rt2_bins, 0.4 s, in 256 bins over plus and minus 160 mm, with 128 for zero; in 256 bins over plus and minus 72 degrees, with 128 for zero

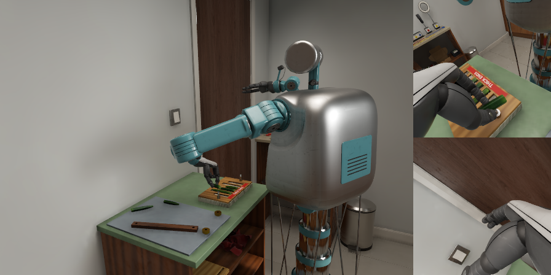R 464 -28 507, 37 93 -3, 90 -37 -23, 96, tips 15 -12 123, 21 106 124, 4 106 125. L 323 287 103, -33 -6 -94, -17 99 0, 4, tips 16 -32 124, 16 -59 126, 6 -44 69. Base. Camera -719 957 615, 83 -51 -23, -53 -85 -4

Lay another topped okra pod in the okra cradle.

0 128 128 128 128 128 128 0 128 128 128 128 128 128 128 128 128 137 101 109 128 128 151 254 128 128 128 128 128 128 128 128 128 128 128 128
